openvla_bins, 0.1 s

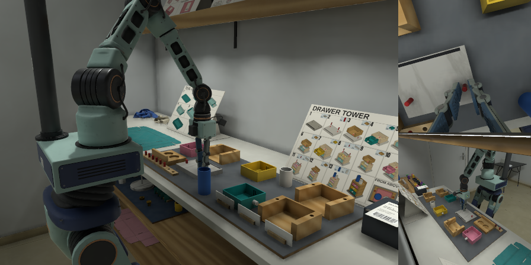R 14 129 1208, 1 97 24, 54 20 -82, 21. Base. Camera 466, -1 -97 -24

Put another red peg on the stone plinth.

129 120 129 128 133 129 46 128 128 128
